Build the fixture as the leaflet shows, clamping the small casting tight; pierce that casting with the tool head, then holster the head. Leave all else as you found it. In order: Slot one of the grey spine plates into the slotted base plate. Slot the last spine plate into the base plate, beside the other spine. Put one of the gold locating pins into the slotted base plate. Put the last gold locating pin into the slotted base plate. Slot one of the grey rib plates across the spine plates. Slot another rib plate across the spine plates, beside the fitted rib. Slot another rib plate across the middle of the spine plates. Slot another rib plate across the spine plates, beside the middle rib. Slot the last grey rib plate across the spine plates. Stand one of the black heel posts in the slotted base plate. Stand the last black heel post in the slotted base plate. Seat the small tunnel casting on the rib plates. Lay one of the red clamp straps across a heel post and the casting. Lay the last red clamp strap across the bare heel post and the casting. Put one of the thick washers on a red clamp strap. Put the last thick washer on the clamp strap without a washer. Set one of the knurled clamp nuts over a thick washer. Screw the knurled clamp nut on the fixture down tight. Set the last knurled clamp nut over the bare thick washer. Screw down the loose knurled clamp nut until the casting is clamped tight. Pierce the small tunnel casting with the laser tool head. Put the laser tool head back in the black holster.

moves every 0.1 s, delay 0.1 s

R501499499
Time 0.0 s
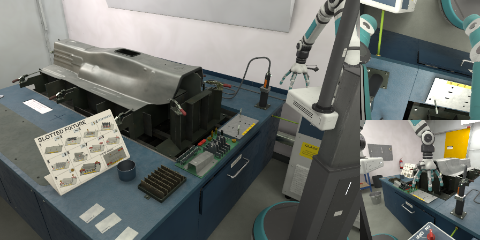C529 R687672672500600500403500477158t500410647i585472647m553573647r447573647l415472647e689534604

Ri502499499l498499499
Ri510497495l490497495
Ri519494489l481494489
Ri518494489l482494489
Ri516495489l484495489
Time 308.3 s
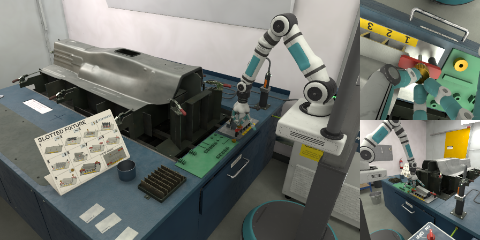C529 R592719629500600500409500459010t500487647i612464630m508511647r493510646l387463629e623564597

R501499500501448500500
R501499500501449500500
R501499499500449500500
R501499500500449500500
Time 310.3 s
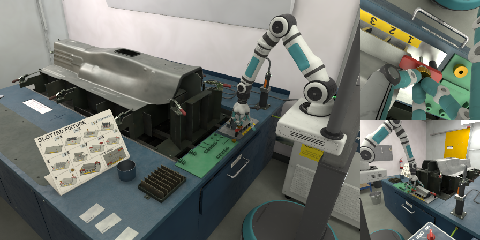C529 R593720629500600500406500465003t500489645i600468640m507506644r494505643l394466635e622565598

R499502498499552501500t500509495i502500499m495498498r503499499l507501504
R499502499499553501500t500498501i511497491m500505503r498506504l491496492
R499502499499553501500i510497492l487495489
R499502500500553501500l489497491
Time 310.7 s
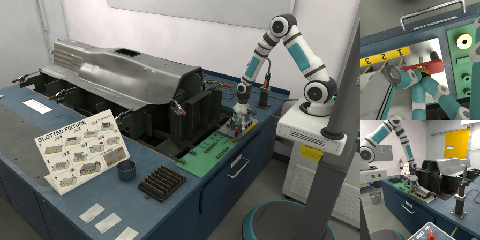C529 R593720629500600501408500540002t500489646i602467639m507505644r494505644l398467638e622565598

R499502500500553501500t500498501i507498494m500506502
R499502500499552501500m500507503
R500502500499552501500t500498502i503499497m500507503
R501502501500553500500m500508503
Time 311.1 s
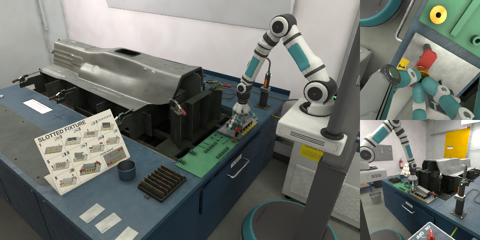C529 R592720628499600500471500596005t500488646i612464630m508506645r494507645l387464629e622565598

R501502501500553500500
R501503500500552501500t500497501m499508503
R501503500500552501500m500508503
R501503500500553500500
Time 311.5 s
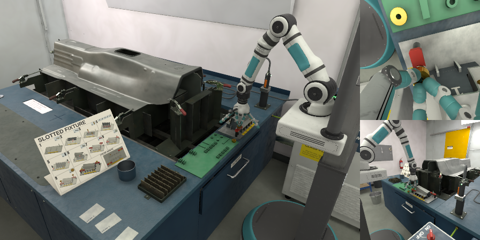C529 R592720628500600500537500593006t500488647i613464629m508508646r494508645l387464629e622565598

R502503500499553500500m500508503r498502501
R502503499499553501500m499508503
R503503499499553501500t500501499r497501501
R503503498499552500500t500502499
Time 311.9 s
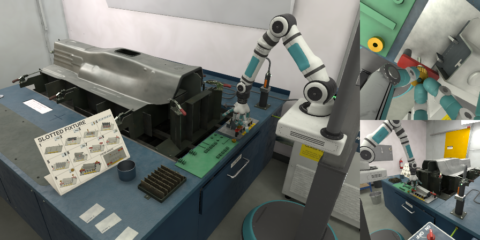C529 R592720629499600501591500541010t500485648i613464629m508509646r494510646l387464629e622565598

R503503497499552500500m498509503
R502503497499546500500r497500502
R502503497499528500500m498509504
Rm498509504
